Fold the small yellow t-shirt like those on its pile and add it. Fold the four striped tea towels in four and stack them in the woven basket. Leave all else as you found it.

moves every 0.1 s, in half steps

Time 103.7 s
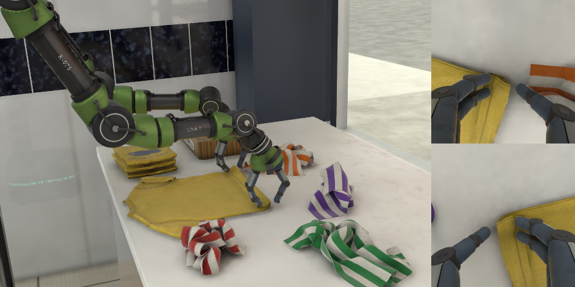C518 R528656595500600500401500488035t500473645i512525646m488526646e432587559 L506656667500600500589500546035t500527645i512474647m488475647e406585651

R494494500506500477500 L494494493509500479500
R489492499510498468500 L492494492510500470500
R485490500511498466500 L487492491511500466500
R485490500511500466500 L489492491511500466500
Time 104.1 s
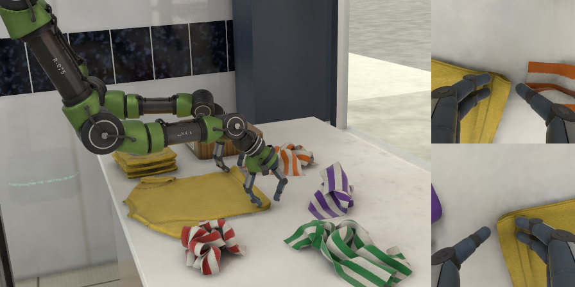C518 R528656595513599504402513487035t500473645i512525646m488526646e424590556 L506655666513599504588487546035t500527645i512474647m488475647e398589650

R488492501511500466500 L489494491511502466500
R490496501510500470500 L493498491510502468500
R492498502509500474500 L494500493507502475500
R496504501505500482500 L497504497505500482500
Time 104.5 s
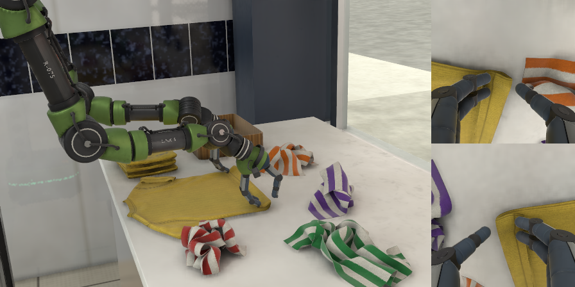C518 R527655595529595509405530489035t500473645i512525646m488526646e416593552 L505655665529595509584470544035t500527645i512474647m488475647e389592648

R499508502 L499508498
R505508503 L504510501
R509504504 L509506504
R516500504 L514502504
